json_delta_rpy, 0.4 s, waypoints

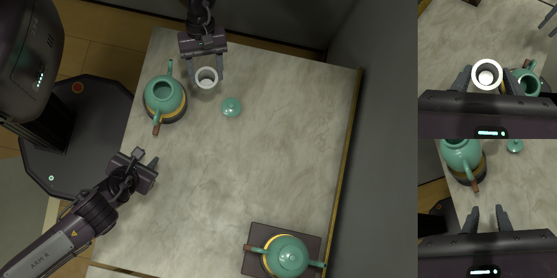R 368 -115 135, 16 57 -81, 96 -27 0, 30. L 471 105 208, 24 -58 -78, -93 -38 0, 57. Base. Camera 559 -279 1393, -4 19 -98, 97 22 1

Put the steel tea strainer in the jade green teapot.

{"left": {"position": {"x": -102.2, "y": -33.6, "z": 14.4}, "rotation": {"roll": 0.1, "pitch": 0.0, "yaw": -17.7}, "grip": 0.47}, "base": {"forward": 0.1, "left": -0.1, "turn_left": 0.0}}
